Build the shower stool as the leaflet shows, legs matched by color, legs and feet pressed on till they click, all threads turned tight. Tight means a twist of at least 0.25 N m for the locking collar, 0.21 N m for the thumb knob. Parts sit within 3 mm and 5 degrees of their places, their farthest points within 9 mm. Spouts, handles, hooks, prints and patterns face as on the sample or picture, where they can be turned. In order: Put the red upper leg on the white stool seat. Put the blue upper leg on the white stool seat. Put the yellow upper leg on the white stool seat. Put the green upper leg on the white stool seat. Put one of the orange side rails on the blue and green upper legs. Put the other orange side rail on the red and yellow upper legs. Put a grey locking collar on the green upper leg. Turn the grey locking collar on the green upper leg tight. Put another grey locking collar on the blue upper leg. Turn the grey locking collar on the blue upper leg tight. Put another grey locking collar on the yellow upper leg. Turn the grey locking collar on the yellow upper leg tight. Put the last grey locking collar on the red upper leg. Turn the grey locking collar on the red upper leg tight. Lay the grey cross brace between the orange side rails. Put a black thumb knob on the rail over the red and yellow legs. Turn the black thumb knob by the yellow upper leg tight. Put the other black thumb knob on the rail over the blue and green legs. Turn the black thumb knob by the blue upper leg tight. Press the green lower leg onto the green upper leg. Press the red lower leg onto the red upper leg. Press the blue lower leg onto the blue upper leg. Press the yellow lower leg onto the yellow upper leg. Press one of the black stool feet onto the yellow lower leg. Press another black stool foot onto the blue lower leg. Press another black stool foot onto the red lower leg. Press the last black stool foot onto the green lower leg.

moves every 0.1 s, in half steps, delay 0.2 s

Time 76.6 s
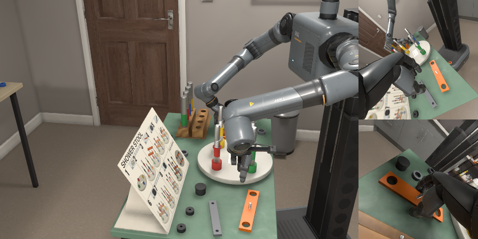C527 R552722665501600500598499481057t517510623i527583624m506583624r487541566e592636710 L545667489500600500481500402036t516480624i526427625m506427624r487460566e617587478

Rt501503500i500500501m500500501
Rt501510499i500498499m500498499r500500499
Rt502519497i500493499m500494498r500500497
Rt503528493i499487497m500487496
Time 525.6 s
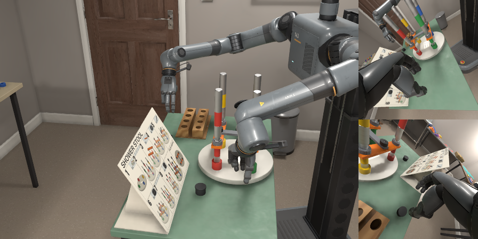C527 R487680633501600500488500401058t517509623i527584625m506584625r487540567e566625695 L545667489500600500515500401049t517486624i526421625m506420624r487459567e621578479

R488586505501506502500
R495570503
R498548499
R500524500
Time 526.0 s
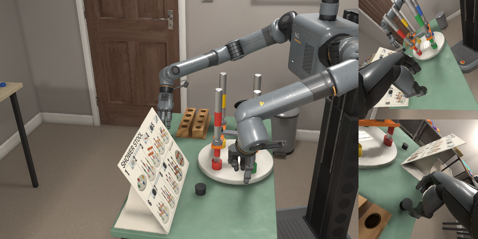C527 R482701634500600500482500402058t517509623i527584625m506584625r487540567e565631687 L545667489500600500515500401049t517486624i526421625m506420624r487459567e621578479

hold
hold
R500500500
hold
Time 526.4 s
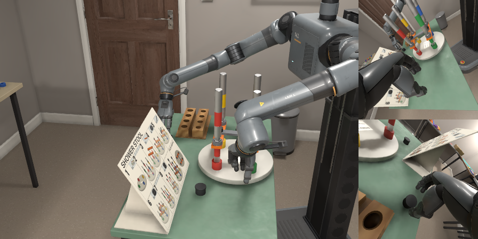C527 R482708634499600501482500402058t517509623i527584625m506584625r487540567e564633684 L545667489500600500515500401049t517486624i526421625m506420624r487459567e621578479

R500502500
R501516498498500499500
R499532498
R499538498499500498500
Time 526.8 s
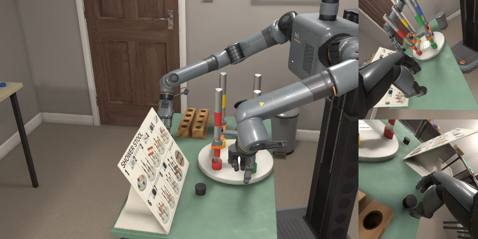C527 R482708634499600501481500402058t517509623i527584625m506584625r487540567e564633683 L545667489500600500515500401049t517486624i526421625m506420624r487459567e621578479

R498536499
R500530500
R500524500
R500520500
